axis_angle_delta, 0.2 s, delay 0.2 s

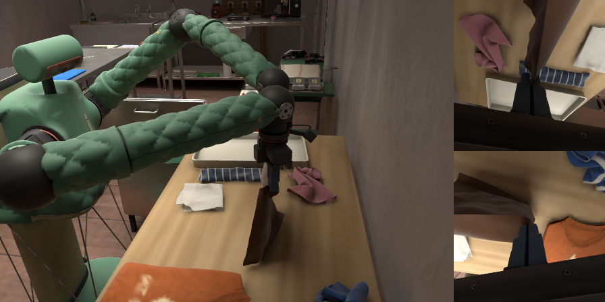R 820 -394 253, 0 0 -100, 34 -94 0, 2. L 822 -139 252, 0 31 -95, -100 1 0, 2. Base. Camera 799 -1165 746, -10 88 -46, 99 9 -4

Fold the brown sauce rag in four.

right position: -4.1 0.0 -2.9; rotation: 0.71 0.67 0.23 0.2; gripper: 0.0
left position: -4.1 0.0 -3.0; rotation: 0.11 0.08 0.99 0.4; gripper: 0.0
